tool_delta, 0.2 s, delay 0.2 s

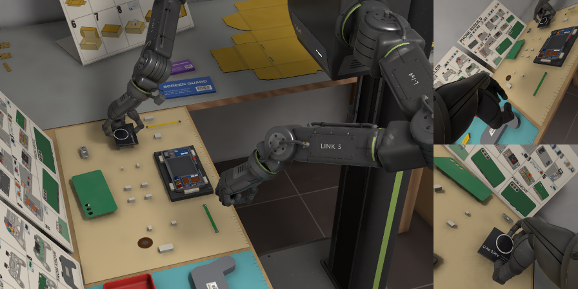R -242 1052 1405, 1 100 -1, -96 1 -29, 34, tips 12 7 95, 13 70 96, 5 38 53, -8 35 48, -18 34 43. L 37 956 1038, 0 100 0, 100 0 -8, 1, tips 14 -29 91, 15 -49 92, 6 -36 62, -8 -34 55, -18 -33 49. Base. Camera 1084, 0 61 79, 100 0 0

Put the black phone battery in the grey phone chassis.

R563454489499496500485t501505500i500496500m500501500r499501499l500501499 L500500500500500500499t500500500i500500500m500500500r500500500l500500499 B500500500
